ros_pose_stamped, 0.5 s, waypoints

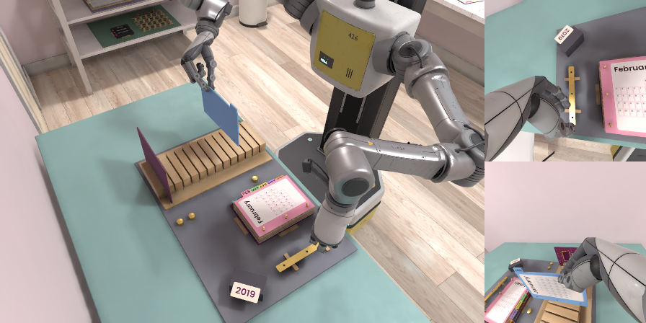R 633 -53 242, 10 70 -71, 99 -13 0, 0, tips 18 46 133, 18 58 135, 7 48 72, -11 45 63. L 634 402 94, -51 -23 -83, -75 -36 56, 32, tips 15 -27 134, 25 -75 135, 7 -75 135, -11 -44 71. Base. Camera 1092 632 853, -43 -51 -75, -77 64 1
right_pose: {position: {x: 0.6329, y: -0.0533, z: 0.2423}, orientation: {x: -0.695, y: -0.608, z: -0.289, w: 0.252}}
right_gripper: {position: 0.0000}
right_thumb: {thumb_x: 0.0179, thumb_y: 0.0460, thumb_z: 0.1333}
right_index: {index_x: 0.0181, index_y: 0.0579, index_z: 0.1351}
right_middle: {middle_x: 0.0068, middle_y: 0.0475, middle_z: 0.0720}
right_ring: {ring_x: -0.0107, ring_y: 0.0447, ring_z: 0.0633}
left_pose: {position: {x: 0.6340, y: 0.4015, z: 0.0945}, orientation: {x: 0.809, y: -0.511, z: -0.160, w: 0.243}}
left_gripper: {position: 0.0322}
left_thumb: {thumb_x: 0.0146, thumb_y: -0.0265, thumb_z: 0.1343}
left_index: {index_x: 0.0254, index_y: -0.0751, index_z: 0.1351}
left_middle: {middle_x: 0.0066, middle_y: -0.0747, middle_z: 0.1353}
left_ring: {ring_x: -0.0108, ring_y: -0.0436, ring_z: 0.0712}
base: {forward: 0.0000, left: 0.0000, turn_left: 0.000}

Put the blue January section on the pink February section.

right_pose: {position: {x: 0.6278, y: -0.0137, z: 0.2973}, orientation: {x: -0.749, y: -0.480, z: -0.318, w: 0.330}}
right_thumb: {thumb_x: 0.0227, thumb_y: 0.0864, thumb_z: 0.1085}
right_index: {index_x: 0.0267, index_y: 0.0163, index_z: 0.1065}
right_middle: {middle_x: 0.0069, middle_y: 0.0486, middle_z: 0.0681}
right_ring: {ring_x: -0.0107, ring_y: 0.0457, ring_z: 0.0603}
left_pose: {position: {x: 0.6344, y: 0.4013, z: 0.0941}, orientation: {x: 0.809, y: -0.511, z: -0.161, w: 0.243}}
left_gripper: {position: 0.0324}
left_thumb: {thumb_x: 0.0145, thumb_y: -0.0264, thumb_z: 0.1339}
left_index: {index_x: 0.0254, index_y: -0.0753, index_z: 0.1352}
left_middle: {middle_x: 0.0066, middle_y: -0.0755, middle_z: 0.1354}
left_ring: {ring_x: -0.0108, ring_y: -0.0440, ring_z: 0.0714}
base: {forward: -0.0001, left: -0.0001, turn_left: 0.000}
